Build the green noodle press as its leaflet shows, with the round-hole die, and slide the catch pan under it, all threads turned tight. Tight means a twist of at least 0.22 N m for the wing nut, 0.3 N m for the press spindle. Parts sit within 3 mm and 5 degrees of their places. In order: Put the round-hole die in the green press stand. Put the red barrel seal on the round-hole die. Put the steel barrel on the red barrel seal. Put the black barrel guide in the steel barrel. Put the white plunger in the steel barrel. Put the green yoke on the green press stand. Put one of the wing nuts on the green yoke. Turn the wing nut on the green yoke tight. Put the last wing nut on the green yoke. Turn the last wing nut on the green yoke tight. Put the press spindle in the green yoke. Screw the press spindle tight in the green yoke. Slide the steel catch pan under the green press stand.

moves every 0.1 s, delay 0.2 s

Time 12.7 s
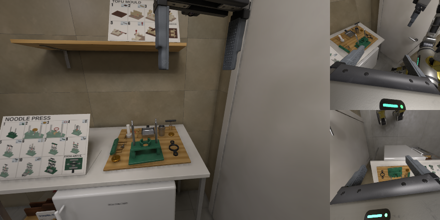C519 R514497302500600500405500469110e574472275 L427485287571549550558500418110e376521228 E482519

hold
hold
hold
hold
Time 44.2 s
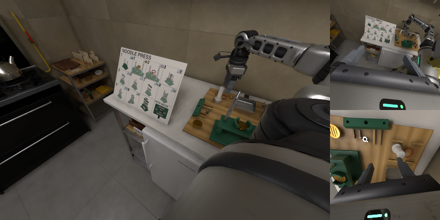C543 R577581381500600500522500598066e600526313 L408476255544549575586500449110e386513180 E458543

R502500499 B511500519
R503500499 L502499499
L503499500
R502500499
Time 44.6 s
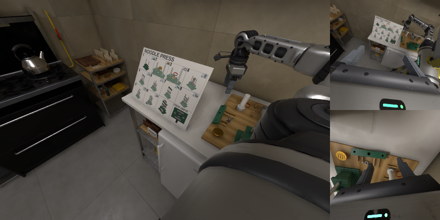C543 R577581381500600500522500598066e601526313 L408476255544549575586500449110e386513180 E458543

hold
hold
hold
R513496501500498500500
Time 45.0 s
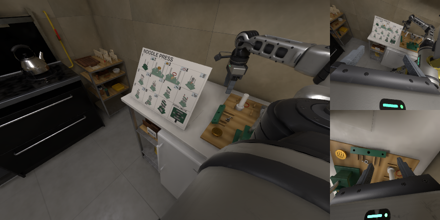C543 R577581381500600500522500598066e600526313 L408476255544549575586500449110e386513180 E458543

R527492504500496500500
R541495505500492500500
R548501506500489500500
R551506506500488500500
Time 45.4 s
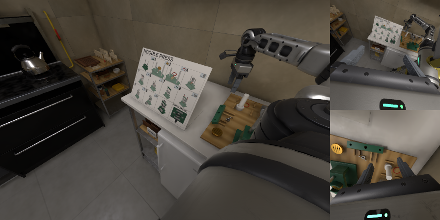C543 R587579383500600500515500599066e601526312 L408476255544549575586500449110e386513180 E458543

R550511507500489500500
R545521506501491500500
R538531505500494500500
R526537504
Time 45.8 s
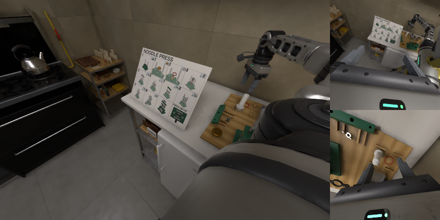C543 R608584385499600500500500600066e600526314 L408476255544549575586500449110e386513180 E458543

R515537503
R507531501501500499500
R503523500
R501513500
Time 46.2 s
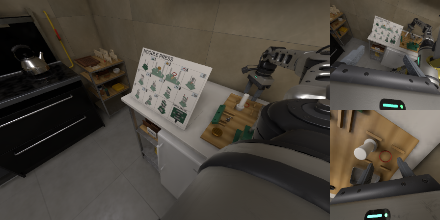C543 R616599386499600500497500600066e595529319 L408476255544549575586500449110e386513180 E458543

hold
hold
R500500500
hold
R500502500
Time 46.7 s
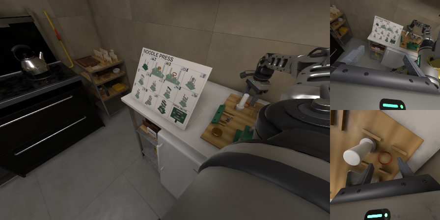C543 R617603386500600500497500600066e595529320 L408476255544549575586500449110e386513180 E458543

R500510500
R500518499
R500520500
R500517500
R501510500
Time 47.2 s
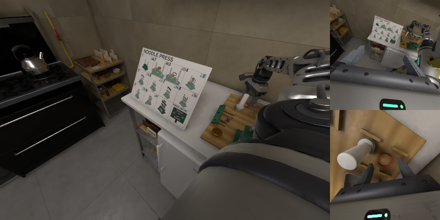C543 R617608386500600500497500600066e592531322 L408476255544549575586500449110e386513180 E458543

hold
hold
hold
R500500500500500500474
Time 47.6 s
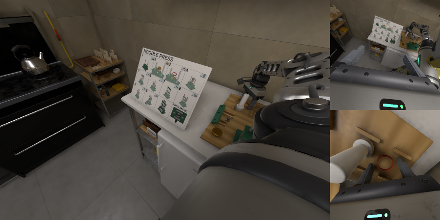C543 R617611386500600500497500600066e591532323 L408476255544549575586500449110e386513180 E458543

hold
hold
hold
R500493500
R499479500500499500494
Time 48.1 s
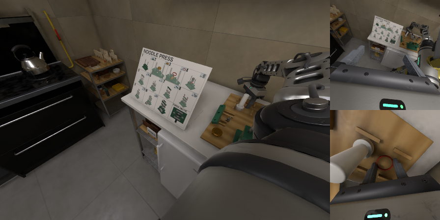C543 R617611386500600500497500600045e591532323 L408476255544549575586500449110e386513180 E458543

R497466500
R495457499500499500500
R492453498500498500500e515494484
R487452496499497500500e512497485
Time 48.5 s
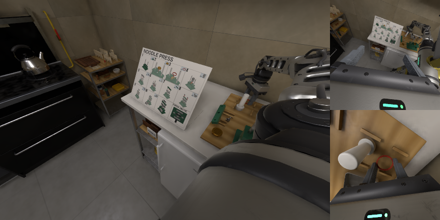C543 R616601386500600500496500600045e596528318 L408476255544549575586500449110e386513180 E458543

R480456494499497500500
R472462492500496500500
R464471490500496500500
R457480488499497500500
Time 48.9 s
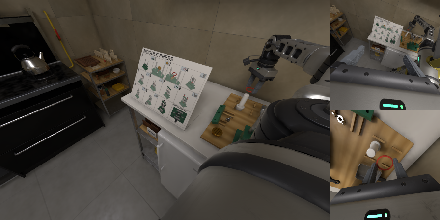C543 R609581384500600500492500600045e601526312 L408476255544549575586500449110e386513180 E458543

R456488488499497501500
R459494489
R467499491499499501500
R476505493499499500500e501503499
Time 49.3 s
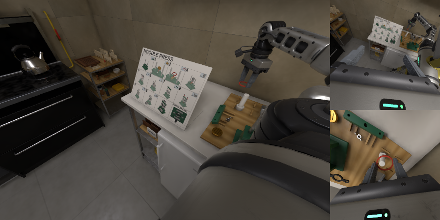C543 R592573380500600501487499599045e603525308 L408476255544549575586500449110e386513180 E458543

R485506496
hold
R498501500
hold
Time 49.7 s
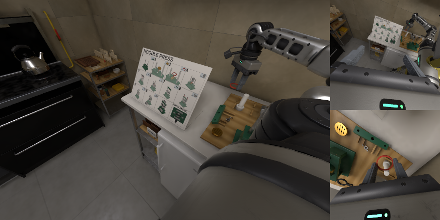C543 R583575377500600500486500599045e603526308 L408476255544549575586500449110e386513180 E458543

hold
hold
R501500499
R502500499
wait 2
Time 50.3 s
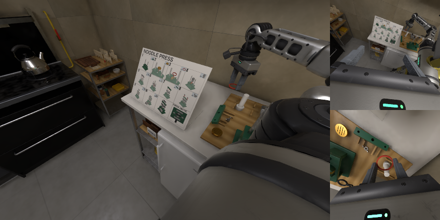C543 R583575377500600500486500599045e603526308 L408476255544549575586500449110e386513180 E458543

hold
B503500505
B513500519
B525501537
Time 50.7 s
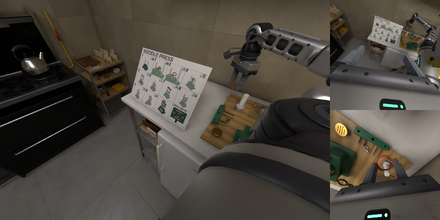C543 R583575377500600500486500599045e603526308 L408476255544549575586500449110e386513180 E458543

R496501502 B535502551
R496500502 L496501501 B539502556
L499500499 B536501552
B526501538
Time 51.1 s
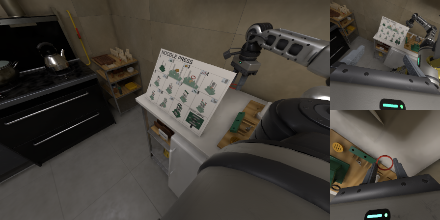C543 R583575377500600500486500599045e604526308 L408476255544549575586500450110e386513180 E458543

B513501519
R503500498 B502500501
R503500498 L502499499 B498500490
B498500482
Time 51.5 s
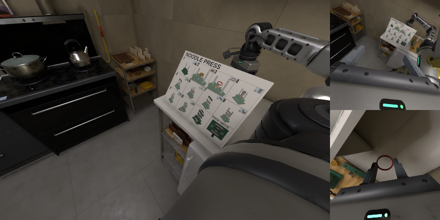C543 R583575377501600500486500599045e604526308 L408476255544549575586500449110e386513180 E458543

B500500475
R500500500 L499501501 B500500467
B500500460
R502500499 B500500453
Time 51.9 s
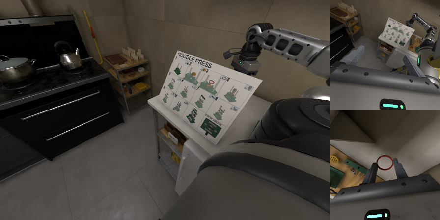C543 R583575377500600500486500599045e604526308 L408476255544549575586500449110e386513180 E458543

B500500447
L500500501 B500500441
B499500436
R501500500 B499500431
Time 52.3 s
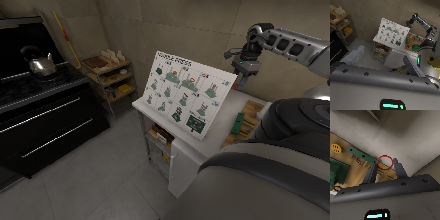C543 R584575377500600500486500599045e604526308 L408476255544549575586500449110e386513180 E458543

B499500426
B500500423
R500500500 B500500420
B499500418
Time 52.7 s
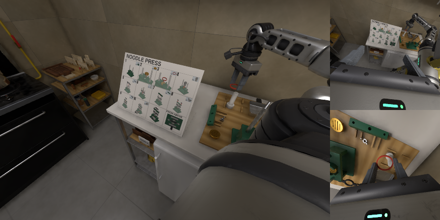C543 R584575377500600500486500599045e604526308 L408476256544549575586500449110e386513180 E458543

B499500416
L501500500 B499500415
B499500416
R500500500 B499500417
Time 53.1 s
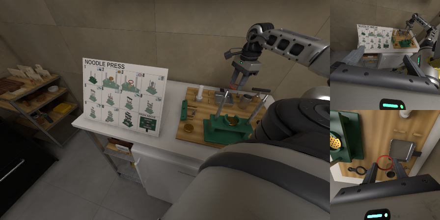C543 R584575377500600500486500599045e604526308 L408476256544549575586500449110e386513180 E458543

B500500418
B500500420
B499500423
B499500427
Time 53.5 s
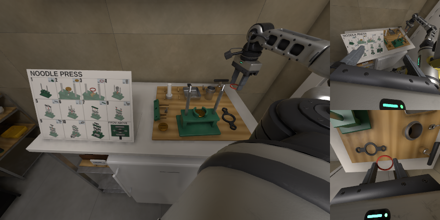C543 R584575376500600500486500599045e604526307 L408476256544549575586500449110e386513180 E458543

B499500431
B500500436
R499500500 B500500442
R499500500 B499500448
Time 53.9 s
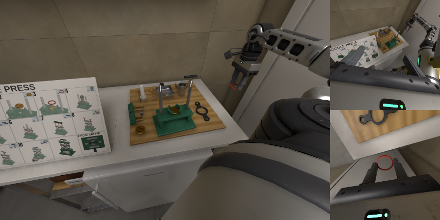C543 R584575376500600500486500599045e604526308 L408476256544549575586500449110e386513180 E458543

L500500499 B499500455
R500500500 B500500462
L499500499 B500500469
R499500501 B500500476
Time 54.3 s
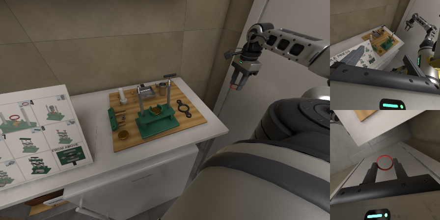C543 R584575377500600500486500599045e604526308 L408476255544549575586500449110e386513180 E458543

R499500500 B500500484
R499500500 L500500499 B500500492
hold
hold
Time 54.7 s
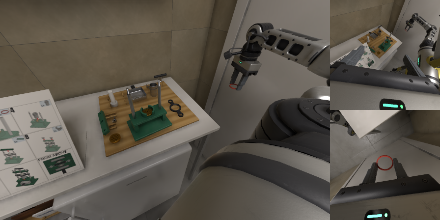C543 R583575377500600500486500599045e603526308 L408476255544549575586500449110e386513180 E458543

hold
hold
R488495494500499500500
R475491487
R463493481500498500500
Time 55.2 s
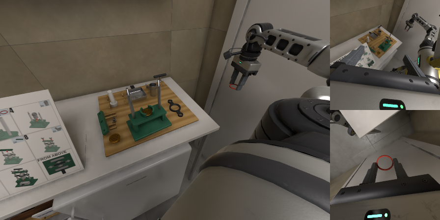C543 R583575376500600500486500599045e604526308 L408476255544549575586500449110e386513180 E458543

R456499478500497500500
R453502476500497500500
R452504476499496501500
R452504476499496501500
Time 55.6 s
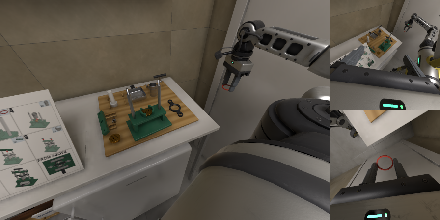C543 R567573368501600501483500598045e604525307 L408476255544549575586500449110e386513180 E458543

R453504476499495501500e492504514
R453504476500495500500e490505516
R453504476500494500500
R452505475500494501500
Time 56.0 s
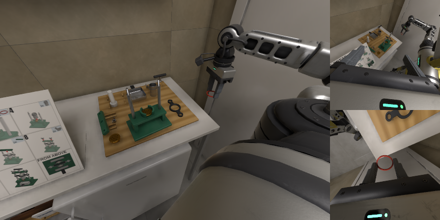C543 R546574358500600500476500597045e600526313 L408476255544549575586500449110e386513180 E458543

R452505476499494501500
R453504476499494500500
R453504476500494500500
R453504476500494501500
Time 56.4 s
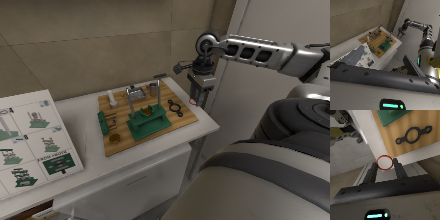C543 R526576347500600500468500595045e591528324 L408476255544549575586500449110e386513180 E458543

R452504477500494501500
R451505482500495500500e455503528 Le500500500
R450505489500496500500
R451504503500496501500
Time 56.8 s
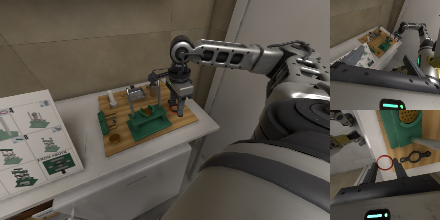C543 R505578337500600500460500591045e574530336 L408476255544549575586500449110e386513180 E458543

R455504516500497501500
R466505527500498500500
R476506531500498500500
R486510525500498501500
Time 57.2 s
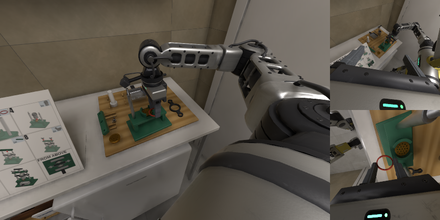C543 R485580340500600500455500589045e555531343 L408476255544549575586500450110e386513180 E458543

R494514515
R498511507
R500504502501500500500
hold
